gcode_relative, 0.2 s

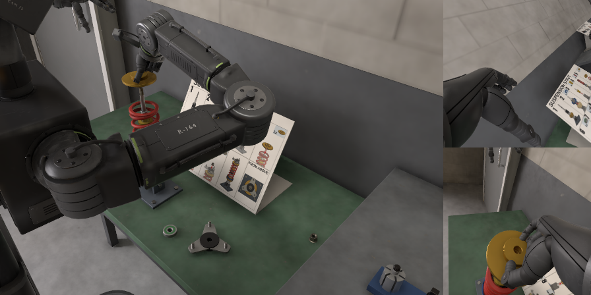R 358 142 395, -30 22 -93, 63 78 -2, 24, tips 14 15 91, 13 64 91, 5 38 53, -9 36 47, -18 35 43. L 401 451 461, 40 -43 -81, -71 41 -57, 81, tips 13 10 103, 18 -89 104, 3 -90 105, -11 -90 102, -24 -88 86. Base. Camera -37 -694 835, 51 63 -59, 78 -63 0

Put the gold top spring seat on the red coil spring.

T1 G91 G1 X-0.2 Y-0.2 Z-2.5 A0.2 B-0.1 C0.0 S8.8
